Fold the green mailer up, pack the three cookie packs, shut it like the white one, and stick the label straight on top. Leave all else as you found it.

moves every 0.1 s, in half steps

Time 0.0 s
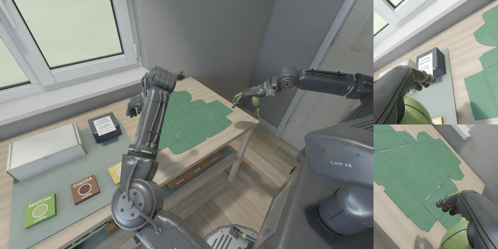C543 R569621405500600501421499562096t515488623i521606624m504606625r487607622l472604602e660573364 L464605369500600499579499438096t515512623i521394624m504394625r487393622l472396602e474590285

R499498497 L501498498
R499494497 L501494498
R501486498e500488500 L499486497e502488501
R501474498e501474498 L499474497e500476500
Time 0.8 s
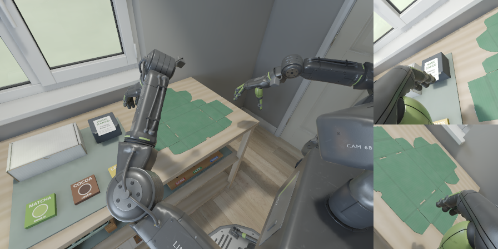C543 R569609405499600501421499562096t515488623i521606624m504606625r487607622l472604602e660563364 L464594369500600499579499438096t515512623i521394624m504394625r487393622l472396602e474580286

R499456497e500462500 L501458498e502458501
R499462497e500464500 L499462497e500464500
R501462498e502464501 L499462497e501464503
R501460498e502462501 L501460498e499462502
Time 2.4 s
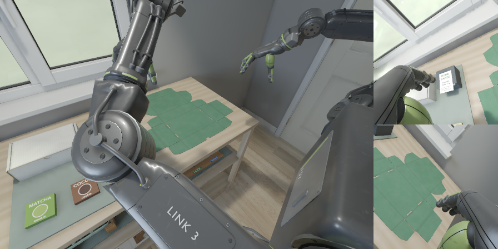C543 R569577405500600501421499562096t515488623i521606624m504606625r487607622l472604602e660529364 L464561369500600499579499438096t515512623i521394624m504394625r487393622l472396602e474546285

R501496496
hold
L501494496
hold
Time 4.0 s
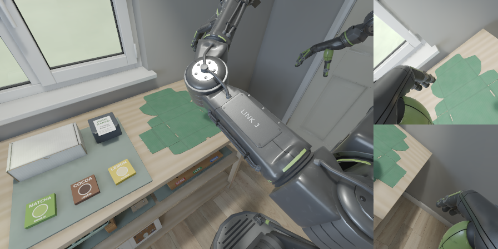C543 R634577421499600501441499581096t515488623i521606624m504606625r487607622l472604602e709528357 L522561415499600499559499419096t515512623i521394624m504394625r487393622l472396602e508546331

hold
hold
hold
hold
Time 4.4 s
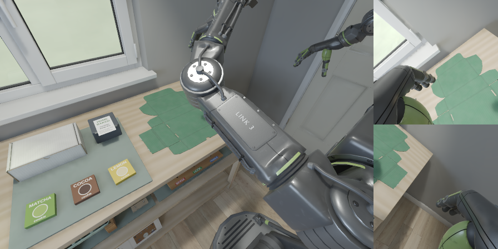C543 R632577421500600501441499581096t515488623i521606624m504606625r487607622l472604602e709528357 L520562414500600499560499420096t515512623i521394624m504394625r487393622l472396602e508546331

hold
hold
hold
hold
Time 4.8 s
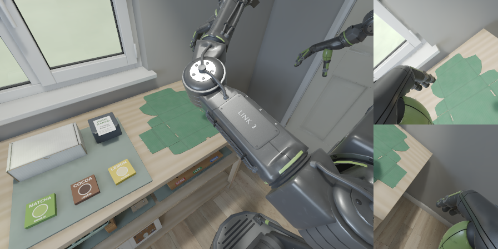C543 R633577421500600501441499581096t515488623i521606624m504606625r487607622l472604602e709528357 L521561415500600499559499420096t515512623i521394624m504394625r487393622l472396602e508546332

hold
L496500499
L482512505501500498500
L453534515501502496500e489532501
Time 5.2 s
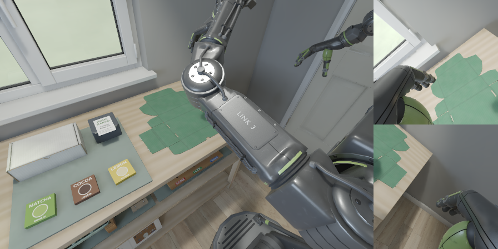C543 R633577421500600501441499581096t515488623i521606624m504606625r487607622l472604602e709529357 L519564416501600499559499419096t515512623i521394624m504394625r487393622l472396602e508547331

L420560521502502494500e482556498
L389590519502502494500e477580495
L368618513499500496500e475590488
L354646496496498499500e475596480
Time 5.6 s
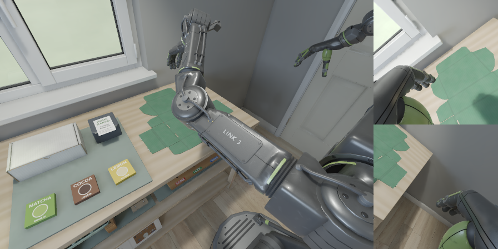C543 R632577421500600501441499581096t515488623i521606624m504606625r487607622l472604602e709529357 L498582420504600499558496419096t515512623i521394624m504394625r487393622l472396602e503562330

L352664476492498504500e480598477
L357676455489498507500e482598469
L375672437487498508500e484588464
L398650432485498508500e494572467
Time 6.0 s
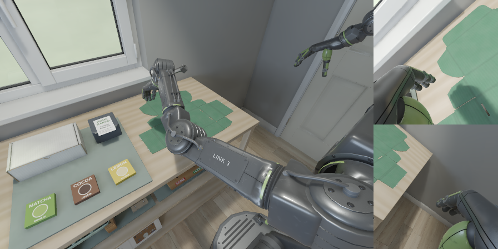C543 R632577421500600501441499581096t515488623i521606624m504606625r487607622l472604602e709529357 L465623409501599489559491420096t515512623i521394624m504394625r487393622l472396602e499583323

L426620437487500508500e497558476
L456576455492500506500
L478534476497500503500
hold
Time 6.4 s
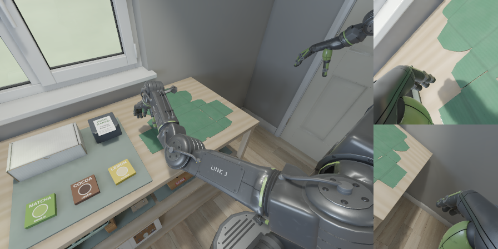C543 R632577421500600501441499581096t515488623i521606624m504606625r487607622l472604602e709529357 L456637401498599483560488421096t515512623i521394624m504394625r487393622l472396602e498591319

L501498498
hold
hold
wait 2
L501494496
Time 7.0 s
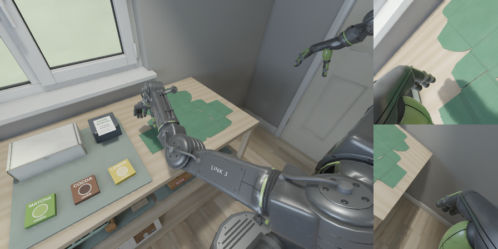C543 R632577421500600501441499581096t515488623i521606624m504606625r487607622l472604602e709529357 L456637401498599483560488421096t515512623i521394624m504394625r487393622l472396602e498591319

hold
L499498496
L499498496
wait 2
R500498500
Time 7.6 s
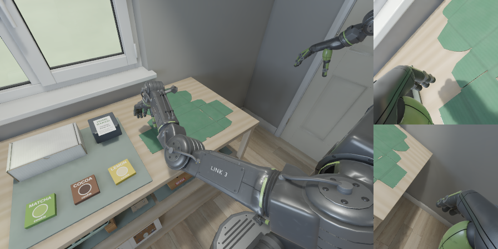C543 R632577421500600501441499581096t515488623i521606624m504606625r487607622l472604602e709529357 L457637401498599483560488421096t515512623i521394624m504394625r487393622l472396602e498591318

R500496506501500503500
R500496515503500503500e504516514
R501494523505502506500e504526520
R500494534504502508500e505530525
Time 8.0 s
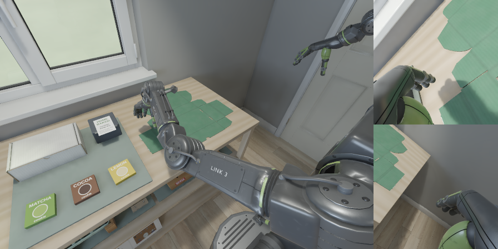C543 R632576425497600502441496581096t515488623i521606624m504606625r487607622l472604602e710532359 L457637401498599483560488421096t515512623i521394624m504394625r487393622l472396602e498591318

R500496540506502508500e504536528
R499498548506504508500e501544536
R500500554508504509500e499552542
R497504562507504511500e496558545
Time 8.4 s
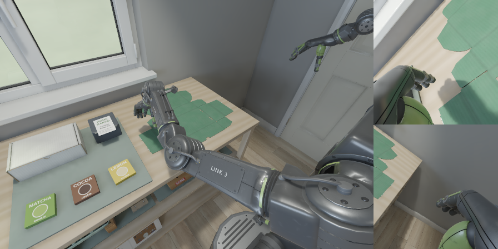C543 R632576436491599506444490582096t515488623i521606624m504606625r487607622l472604602e710541367 L457637401498599483560488421096t515512623i521394624m504394625r487393622l472396602e498591318

R495510568505506510500e491560549
R494516572505508510500e483568555
R489520574505508510500e476570557
R483532574503508509500e469574557
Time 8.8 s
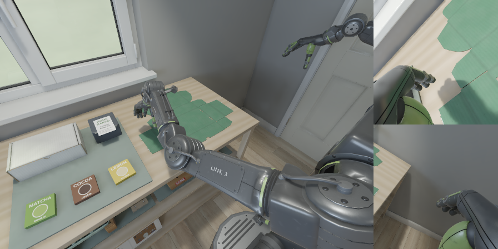C543 R631580452483598510449483584096t515488623i521606624m504606625r487607622l472604602e707555378 L457637401498599483560488421096t515512623i521394624m504394625r487393622l472396602e498591318

R477540574501508509500e459576558
R469546572500508506500e450576560
R459554569499506504500e440572557
R449560563497506503500
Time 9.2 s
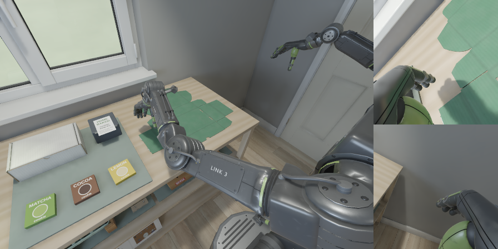C543 R624590469478597510454481587096t515488623i521606624m504606625r487607622l472604602e696571391 L457637401498599483560488421096t515512623i521394624m504394625r487393622l472396602e498592318

R438566556494506500500
R428570549495504496500
R418570539495502494500e402556545
R409572528494500494500e396554536
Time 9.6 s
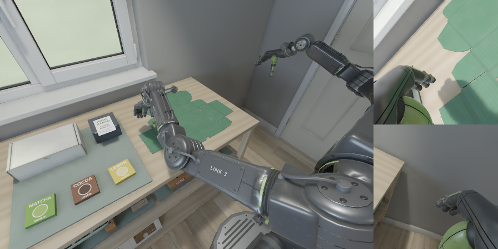C543 R609606480480598505457486589096t515488623i521606624m504606625r487607622l472604602e677584401 L457637401498599483560488421096t515512623i521394624m504394625r487393622l472396602e498592318

R403570515492500491500e392544531
R398564505493498487500e392532524
R395558494494496486500e390524518
R395552486496494486500e392520510
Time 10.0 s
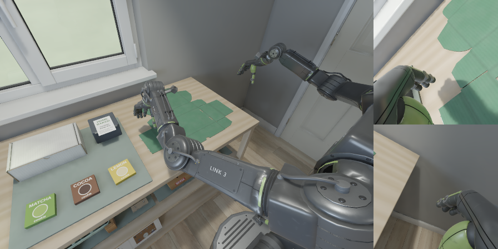C543 R587621482488599498455496589096t515488623i521606624m504606625r487607622l472604602e654592406 L457637401498599483560488421096t515512623i521394624m504394625r487393622l472396602e498592318

R398546478497494484500e394514502
R402540471497492484500e400508498
R406532466498492485500e406502493
R415524465500492485500e411498489
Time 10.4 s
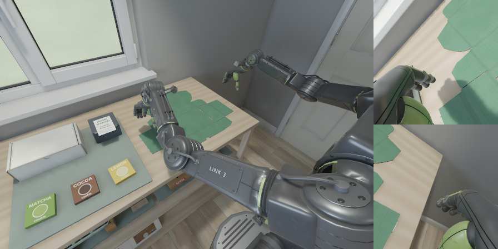C543 R566631477500600495450504586096t515488623i521606624m504606625r487607622l472604602e633594406 L456637401498599483560488421096t515512623i521394624m504394625r487393622l472396602e498592318

R424520463500492485500e419496485
R432516462502492486500e427496485
R442512465502492486500
R451506468502492488500
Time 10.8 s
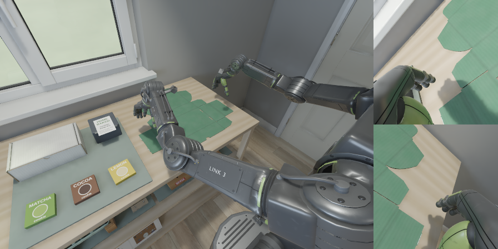C543 R551635470511599496445510583096t515488623i521606624m504606625r487607622l472604602e618593403 L456637401498599483560488421096t515512623i521394624m504394625r487393622l472396602e498592318

R462502473502494492500
R471502478502496494500
R480500483501498496500
R491498489501498496500
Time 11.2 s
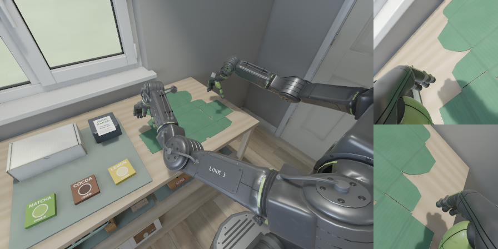C543 R544636465516599497443512581096t515488623i521606624m504606625r487607622l472604602e612592401 L456637401498599483560488421096t515512623i521394624m504394625r487393622l472396602e498592318

R498498493
hold
R503498499
hold
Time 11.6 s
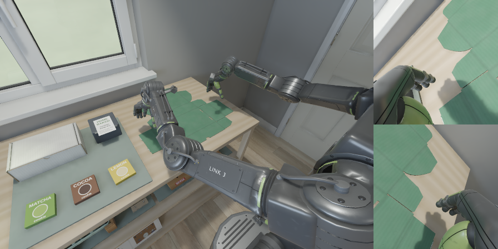C543 R544636465517598498443512581096t515488623i521606624m504606625r487607622l472604602e611591401 L456637401498599483560488421096t515512623i521394624m504394625r487393622l472396602e498592318

R503502497 L503502497
R504528495 L506530495
R504560493 L510562495497500501500
R503572490 L514574494
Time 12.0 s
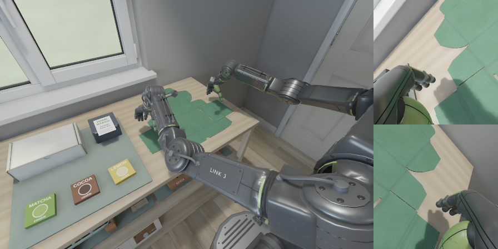C543 R544643464517598497443512581096t515488623i521606624m504606625r487607622l472604602e611594399 L457644400498598483560488421096t515512623i521394624m504394625r487393622l472396602e499594318

R503562490499500502500 L514564496
R502544492 L510548495
R505530491 L509530492
R517514474 L519514474
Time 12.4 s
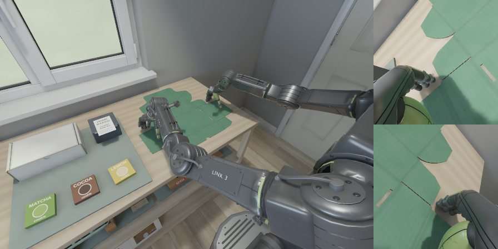C543 R544654463516599497443512581096t515488623i521606624m503606625r487607622l472604602e611598397 L459655400497598482560487421096t515512623i521394624m504394625r487393622l472396602e502599317

R532508451 L531502455
R542506440 L541500444
R544506440m501495501 L543500442
R542506440m501494502 L541498444
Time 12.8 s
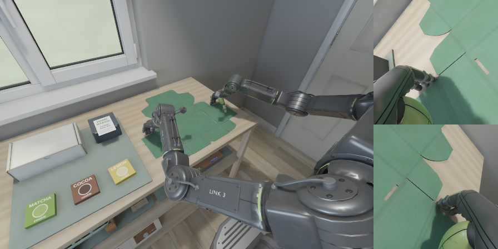C543 R551654453515599499442510581096t515488623i521606624m504610624r487607622l472604602e625608397 L467655390497599483560488421096t515512623i521394624m504393625r487393622l472396602e498609304

R542506440 L540498446
R542504440m501493502 L540498446m500501500
R544506440 L542498446
R542506440m501492502 L542498446
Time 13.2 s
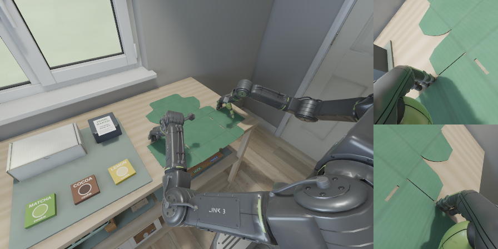C543 R559654441515599499442509581096t515488623i521606624m504608625r487607622l472604602e637614394 L476655378497598483560488421096t515512623i521394624m504394625r487393622l472396602e497615291

R542506440i500499500 L540498446e494512452
R542506440 L540498448i500501500e494510452
R541506444m501493501 L539500449e499510458
R529506461 L525500466
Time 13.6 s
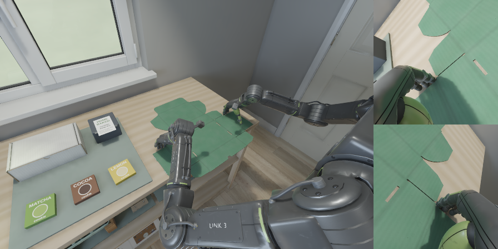C543 R567654430515599499442509581096t515488623i521606624m504607625r487607622l472604602e647617391 L485655367497598483560488421096t515512623i521394624m504394625r487393622l472396602e497618280

L511498487
Li500501501
Rm500495501
R504506495 Li500500501
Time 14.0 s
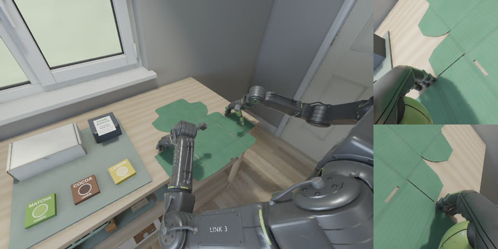C543 R568654428515599499443510581096t515488623i521606624m505605625r487607622l472604602e648618391 L486655365497598483560488421096t515512623i521394624m504394625r487393622l472396602e497618279

Lm500499500
Rm500496501 L502500501
Rm500497501
L502500501
hold
Rm500497502 Li501499499
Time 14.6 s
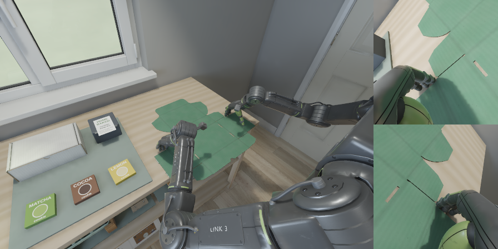C543 R568654428516599499443510581096t515488623i521606624m504605625r487607622l472604602e648618391 L486655365497598483560488421096t515512623i521395625m504394625r487393622l472396602e497618279

Li501498499m501499500
Lm501498500 B497500500
Rm500498501 B488500500
Li500496499 B479500500
